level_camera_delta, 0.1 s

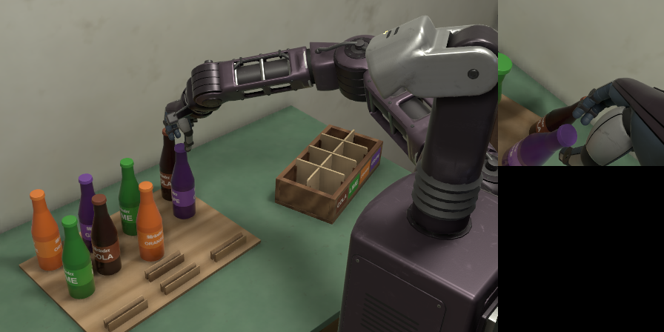R -126 718 1105, 0 100 8, -58 -6 81, 35, tips 13 15 105, 20 63 105, 5 63 106, -8 34 55, -18 33 50. Base. Camera 915, 1 58 82, 100 -1 0

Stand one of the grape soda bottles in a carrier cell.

R499521501500500500499t500500500i500499500m500500500r500499499l500500500 B500500500
